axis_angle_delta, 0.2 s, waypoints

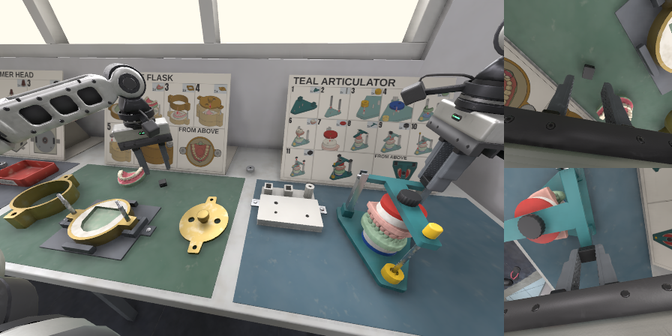R 466 -157 139, 0 0 -100, 99 12 0, 22. L 371 428 63, 0 0 -100, -81 59 0, 40. Base. Camera 121 36 326, 75 33 -57, 40 -91 0

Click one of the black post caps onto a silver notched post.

right rotation: 0.34 0.92 0.20 0.1; gripper: 0.0
left position: 0.0 0.0 0.0
base: 0.0 0.0 0.0
